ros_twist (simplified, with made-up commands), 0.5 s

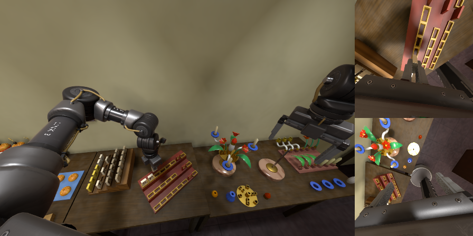R 450 -291 466, 0 0 -100, -59 -80 0, 110. L 428 212 182, 0 1 -100, -60 -80 0, 10. Camera 135 18 774, 76 18 -62, 22 -97 0

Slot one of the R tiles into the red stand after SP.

right_twist: {linear: {x: 0.000, y: 0.000, z: 0.000}, angular: {x: 0.00, y: 0.00, z: 0.00}}
right_gripper: {position: 0.110}
left_twist: {linear: {x: 0.001, y: -0.008, z: -0.001}, angular: {x: 0.00, y: 0.00, z: 0.00}}
left_gripper: {position: 0.000}
